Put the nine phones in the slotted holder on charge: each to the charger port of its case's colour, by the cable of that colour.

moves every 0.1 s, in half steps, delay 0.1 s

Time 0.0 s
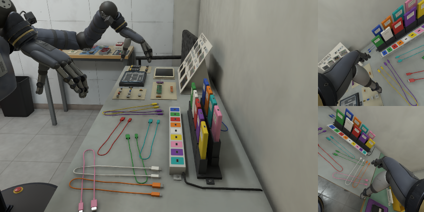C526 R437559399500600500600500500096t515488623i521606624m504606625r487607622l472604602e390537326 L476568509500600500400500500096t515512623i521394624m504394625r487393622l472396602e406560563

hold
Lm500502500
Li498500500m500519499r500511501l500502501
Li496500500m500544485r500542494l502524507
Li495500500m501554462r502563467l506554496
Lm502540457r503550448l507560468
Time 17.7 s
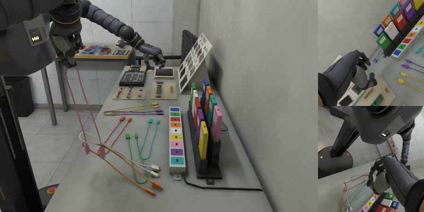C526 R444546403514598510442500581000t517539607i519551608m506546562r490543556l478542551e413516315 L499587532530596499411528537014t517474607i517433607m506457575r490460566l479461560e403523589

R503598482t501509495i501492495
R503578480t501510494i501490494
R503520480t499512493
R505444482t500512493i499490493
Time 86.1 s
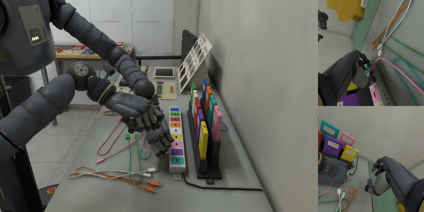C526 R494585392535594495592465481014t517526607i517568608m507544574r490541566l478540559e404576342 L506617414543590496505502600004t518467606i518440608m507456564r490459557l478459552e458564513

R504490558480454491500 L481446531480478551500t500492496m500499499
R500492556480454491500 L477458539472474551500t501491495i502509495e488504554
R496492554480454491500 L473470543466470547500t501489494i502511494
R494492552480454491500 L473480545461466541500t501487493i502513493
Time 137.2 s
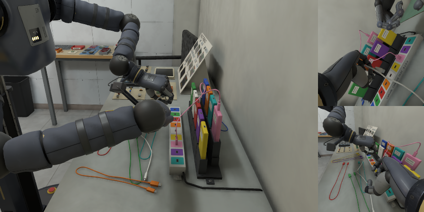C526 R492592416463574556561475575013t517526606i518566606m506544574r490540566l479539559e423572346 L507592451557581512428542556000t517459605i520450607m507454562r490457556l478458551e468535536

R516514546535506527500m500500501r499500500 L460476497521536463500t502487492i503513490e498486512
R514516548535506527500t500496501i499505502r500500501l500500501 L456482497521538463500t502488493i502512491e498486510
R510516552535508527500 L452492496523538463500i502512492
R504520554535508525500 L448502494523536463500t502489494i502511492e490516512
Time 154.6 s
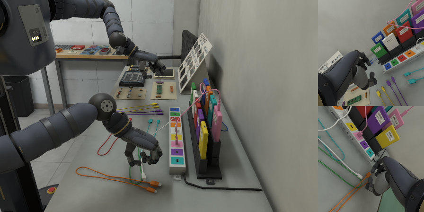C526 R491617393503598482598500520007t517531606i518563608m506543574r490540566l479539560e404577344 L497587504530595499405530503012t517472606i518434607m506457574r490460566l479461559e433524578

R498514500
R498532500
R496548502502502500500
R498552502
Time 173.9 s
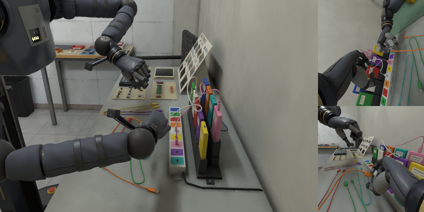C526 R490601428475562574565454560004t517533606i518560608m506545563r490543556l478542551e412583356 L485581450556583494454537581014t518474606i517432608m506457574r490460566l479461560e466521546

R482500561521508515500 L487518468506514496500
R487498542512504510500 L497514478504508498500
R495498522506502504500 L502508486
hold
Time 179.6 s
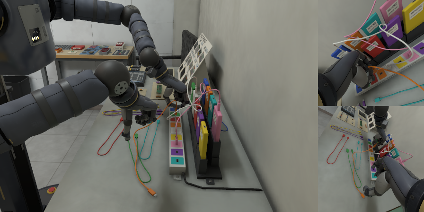C526 R484587394500600503546498589044t515507620i515587621m506544574r490540566l478539559e412553325 L519606463498600498400498504000t517462607i519447609m506455563r490457556l478458551e469529536

L500522500
R500500502500500500500 L502514500
L500508500
R500500500
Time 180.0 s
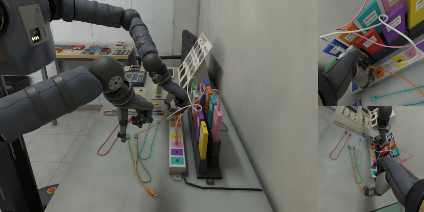C526 R483587393500600500545500589044t515507620i515587621m506544574r490540566l478539559e411553325 L519611463496600497400496502000t517462607i519447609m506455563r490457556l478458551e469532535

hold
hold
hold
L500506502498500494500
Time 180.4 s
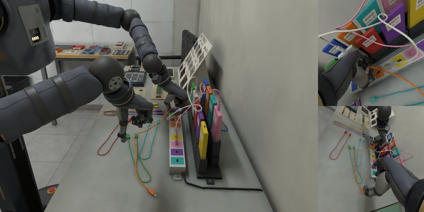C526 R483587393500600500546500589044t515507620i515587621m506544574r490540566l478539559e411553325 L519611463496600497400496502000t517462607i519447609m506455563r490457556l478458551e469532535

L498510502496502488500
L496510504494504486500
L498508504494504488500
L498510502496502492500
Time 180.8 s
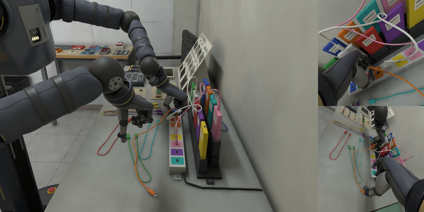C526 R483587393500600500546500589044t515507620i515587621m506544574r490540566l478539559e411553325 L519613464504600494400504504000t517462607i519447609m506455563r490457556l478458551e467535538

L498510500
L500510500e502500496
L500512500
L498514500
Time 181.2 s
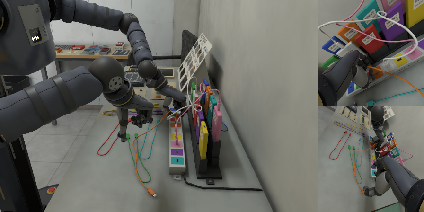C526 R483587393500600500546500589044t515507620i515587621m506544574r490540566l478539559e411553325 L519614463506600493400507504000t517462607i519447609m506455563r490457556l478458551e466535538

L498516500
hold
hold
hold
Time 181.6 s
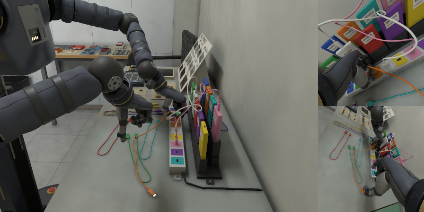C526 R483587393500600500546500589044t515507620i515587621m506544574r490540566l478539559e411553325 L519615463507599492400507504000t517462607i519447609m506455563r490457556l478458551e466536538

hold
hold
hold
hold
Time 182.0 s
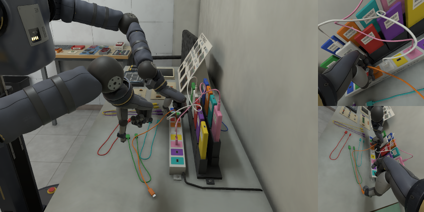C526 R483587393500600500546500589044t515507620i515587621m506544574r490540566l478539559e411553325 L519615463507599492400507504000t517462607i519447609m506455563r490457556l478458551e466536538

hold
hold
hold
hold
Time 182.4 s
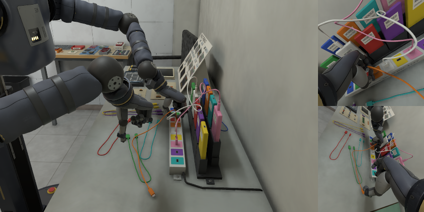C526 R483587393500600500546500589044t515507620i515587621m506544574r490540566l478539559e411553325 L519615463507599492400507504000t517462607i519447609m506455563r490457556l478458551e466536538

L498518502
L498522502
L498526502
L496528502
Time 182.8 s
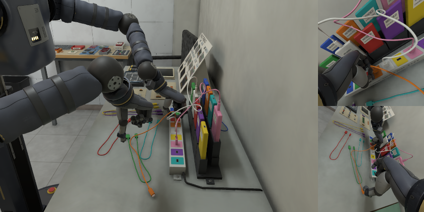C526 R483587393500600500546500589044t515507620i515587621m506544574r490540566l478539559e411553325 L519616463507599492400507504000t517459605i519450607m506455563r490457556l478458551e466536538

L494532500
L494534500
Li505521483
Lt505478485
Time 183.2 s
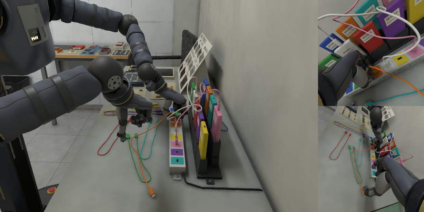C526 R483587394500600500545500589044t515507620i515587621m506544574r490540566l478539559e412553325 L519617464507599492400508504000t517459605i519450607m506455563r490457556l478458551e466537538

hold
hold
R518512485498508498500t500505494i501491487 L492522494t504480487i504518485m500500501r500500501
R531524469496520496500t501512487i501488487 L492520494t502492496i501506494m500500502r500502503l500500502
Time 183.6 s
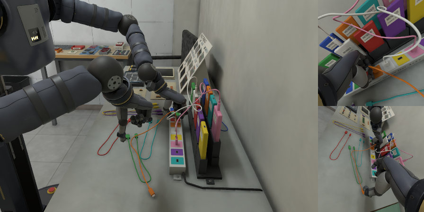C526 R484587393501600499547500588040t515508619i515584618m506544574r490540566l478539559e411553325 L519617464507599492400508504000t517459605i520450607m506455563r490457556l478458551e466537538

R539538457494534494500t501511488i501490490 L494518494t501506502i499490500m500501506r500501505l501503505
R543548455492546492500t501509492i501491497 Lt500513502i498485501m500502509r500501505l500502504
R541562457490556490500t501507497i502488499 L494512492t500515504m500501508r500501504l500501503
R535570463490558490500t501510500i501490500 L496506496t501517506i497492502m500500505r500500502l500500502
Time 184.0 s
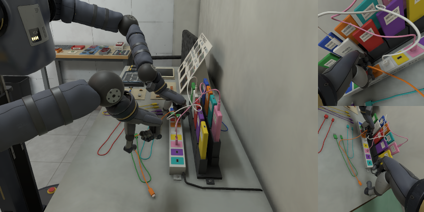C526 R492597383504600493573502569020t517521606i517569608m506544574r490540566l478539559e408555325 L519618464507599493400507504002t516463602i519437607m506457572r490459562l478461556e466538538

R527572473490552490500t501508500i501495500 L494496498t502515506i499498501m500499502r500500502
R519570481492544490500t501506500i500498500 L498482504t501508503r500500502l501500502
R514560488494528494500t500500499i500498499 L498462508t500499500r500500502e502472514
R508548492496514496500t500501498i501492497m500500498r500500498l501501499 L492452512t500495499r500500502l500500502
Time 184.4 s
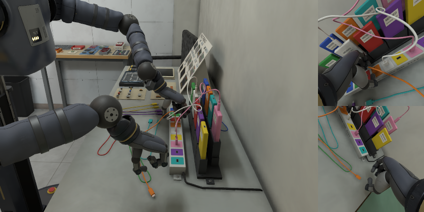C526 R497612378506599485590501543009t518530606i518564608m506544574r490540566l478539559e405564331 L518614464506600493400507504016t518476608i518434608m506457574r490459564l479461558e466535540

R506532496t500501500i500499500m499500500r501500500l501500500 L485448517
R502520498t501505498i501495498m500500499r500500499l500500499 L479442521r500501501l500500501
Rt500501501i499503501m500500501r500500501l500500501 L467440529502500496500
L455438540502500492500e476464553
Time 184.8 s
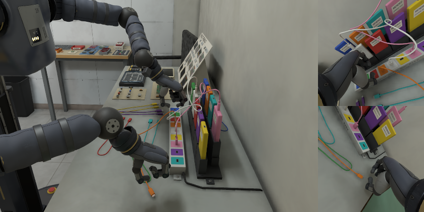C526 R498617377507599484591500541004t518532605i518559606m506544573r490540565l479539559e404566332 L513602469507599493400508504012t518472607i518434608m506456574r490460566l478461559e464529547

L446432554504500486500e466460563
L442430568505498482500
L445446584505496482500
L453464598505498482500
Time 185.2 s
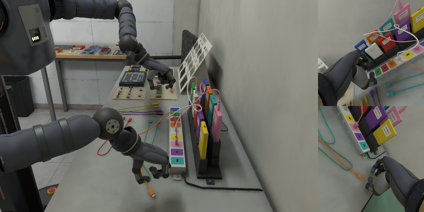C526 R497617377507599485591500541007t518531606i518562607m506544574r490540566l479539560e404566332 L502588483520598496402520503012t518472607i518434608m506456574r490460566l478461559e454522562

R500500500 L467486597505498484500e417494579
L479500585504498488500e424494563
L488506562502498492500e441498542
L491506542502500496500e459498525
